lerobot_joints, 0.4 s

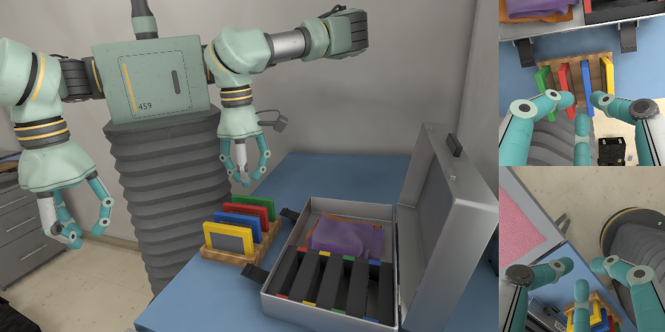R joints 99 34 -101 103 -114 100 53, 493 -154 977, -1 0 -100, -96 28 1, 22, tips 0 -19 146, 16 10 147, -17 9 147. L joints 96 37 -95 121 -120 105 31, 416 142 976, 0 0 -100, 94 -34 0, 22, tips 0 19 147, 16 -10 146, -17 -9 146. Torso joints 376. Base. Camera 943 16 1204, -91 23 -35, 29 95 -11
{"right_j1.pos": 99.4, "right_j2.pos": 34.3, "right_j3.pos": -100.8, "right_j4.pos": 103.0, "right_j5.pos": -114.2, "right_j6.pos": 99.7, "right_j7.pos": 53.3, "right_grip.pos": 16, "right_thumb_x.pos": 0.0, "right_thumb_y.pos": -19.3, "right_thumb_z.pos": 146.4, "right_index_x.pos": 16.5, "right_index_y.pos": 9.8, "right_index_z.pos": 146.6, "right_middle_x.pos": -16.5, "right_middle_y.pos": 9.4, "right_middle_z.pos": 146.6, "left_j1.pos": 96.1, "left_j2.pos": 37.1, "left_j3.pos": -94.9, "left_j4.pos": 120.7, "left_j5.pos": -119.8, "left_j6.pos": 104.8, "left_j7.pos": 30.6, "left_grip.pos": 16, "left_thumb_x.pos": 0.0, "left_thumb_y.pos": 19.1, "left_thumb_z.pos": 146.5, "left_index_x.pos": 16.2, "left_index_y.pos": -9.7, "left_index_z.pos": 146.5, "left_middle_x.pos": -16.9, "left_middle_y.pos": -9.3, "left_middle_z.pos": 146.3, "t1.pos": 375.7, "forward.pos": 0.0, "left.pos": 0.0, "turn_left.pos": 0.0}

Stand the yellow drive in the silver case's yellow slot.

{"right_j1.pos": 99.4, "right_j2.pos": 34.4, "right_j3.pos": -100.8, "right_j4.pos": 103.0, "right_j5.pos": -114.2, "right_j6.pos": 99.7, "right_j7.pos": 53.3, "right_grip.pos": 16, "right_thumb_x.pos": 0.0, "right_thumb_y.pos": -19.9, "right_thumb_z.pos": 146.5, "right_index_x.pos": 16.9, "right_index_y.pos": 10.0, "right_index_z.pos": 146.9, "right_middle_x.pos": -17.1, "right_middle_y.pos": 10.1, "right_middle_z.pos": 146.7, "left_j1.pos": 95.3, "left_j2.pos": 35.5, "left_j3.pos": -95.6, "left_j4.pos": 119.9, "left_j5.pos": -120.3, "left_j6.pos": 103.7, "left_j7.pos": 28.4, "left_grip.pos": 24, "left_thumb_x.pos": 0.0, "left_thumb_y.pos": 25.1, "left_thumb_z.pos": 146.5, "left_index_x.pos": 22.2, "left_index_y.pos": -12.7, "left_index_z.pos": 146.5, "left_middle_x.pos": -21.9, "left_middle_y.pos": -12.3, "left_middle_z.pos": 146.3, "t1.pos": 375.7, "forward.pos": 0.0, "left.pos": 0.0, "turn_left.pos": 0.0}
